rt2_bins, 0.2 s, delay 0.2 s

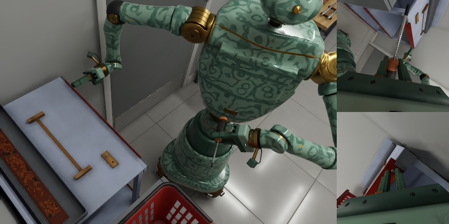R 239 -670 910, 89 -45 1, -33 -67 -67, 15. L 334 -35 1036, -4 -80 -60, 7 -60 80, 26. Base. Camera 870 -166 1838, -58 -7 -81, -31 94 14

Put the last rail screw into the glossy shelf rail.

0 137 147 153 156 129 95 214 128 128 128 128 128 128 255 128 128 128
